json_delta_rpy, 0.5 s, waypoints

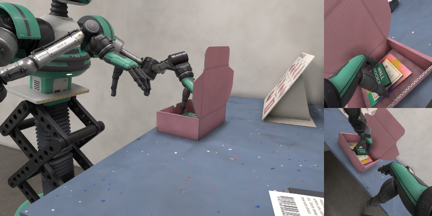R 449 -81 930, 9 3 -100, 94 32 9, 96, tips 15 -10 123, 21 102 125, 4 104 126, -12 104 122, -28 102 104. L 600 103 831, -1 -5 -100, -94 34 -1, 95, tips 15 8 124, 21 -102 126, 4 -102 125, -13 -102 122, -28 -101 104. Base. Camera 904 -760 1089, -43 87 -25, 89 45 1

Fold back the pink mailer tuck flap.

{"right": {"position": {"x": 0.1, "y": 0.1, "z": 0.3}, "thumb": {"thumb_x": 0.0, "thumb_y": -0.1, "thumb_z": 0.0}, "index": {"index_x": 0.0, "index_y": 1.7, "index_z": -0.6}, "middle": {"middle_x": 0.0, "middle_y": 0.2, "middle_z": 0.0}, "ring": {"ring_x": 0.0, "ring_y": 0.2, "ring_z": 0.0}, "little": {"little_x": -0.4, "little_y": 0.4, "little_z": -0.4}}, "left": {"position": {"x": -15.6, "y": 11.3, "z": 63.5}, "rotation": {"roll": 0.0, "pitch": -0.1, "yaw": -0.6}, "thumb": {"thumb_x": 0.1, "thumb_y": 0.0, "thumb_z": 0.2}, "index": {"index_x": 0.0, "index_y": -0.3, "index_z": -0.1}, "middle": {"middle_x": 0.0, "middle_y": 0.2, "middle_z": 0.0}, "ring": {"ring_x": 0.0, "ring_y": -0.2, "ring_z": 0.0}, "little": {"little_x": 0.0, "little_y": -0.2, "little_z": 0.1}}, "base": {"forward": 0.0, "left": -0.2, "turn_left": 0.0}}
